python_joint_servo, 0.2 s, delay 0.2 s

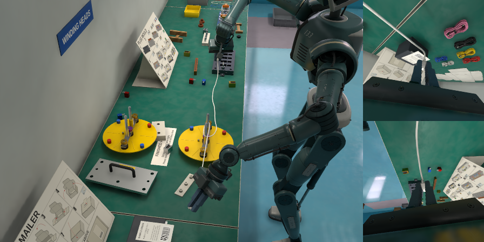R joints 112 18 -120 96 -86 88 148, 480 -148 254, 13 -44 -89, 97 25 2, 10. L joints 83 81 -109 70 -114 34 50, 482 692 152, 48 41 -78, -64 77 1, 10. Torso joints 474. Base. Camera 386 1528 1135, 13 -79 -60, -99 -16 0
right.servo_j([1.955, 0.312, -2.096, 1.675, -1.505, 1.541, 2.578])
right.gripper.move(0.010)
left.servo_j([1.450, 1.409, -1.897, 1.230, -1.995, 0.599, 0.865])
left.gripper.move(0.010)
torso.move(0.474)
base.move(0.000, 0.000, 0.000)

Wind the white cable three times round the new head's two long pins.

right.servo_j([1.790, 0.415, -2.089, 1.459, -1.591, 1.269, 2.329])
right.gripper.move(0.000)
left.servo_j([1.526, 1.217, -1.961, 1.117, -2.313, 0.565, 1.219])
left.gripper.move(0.000)
torso.move(0.473)
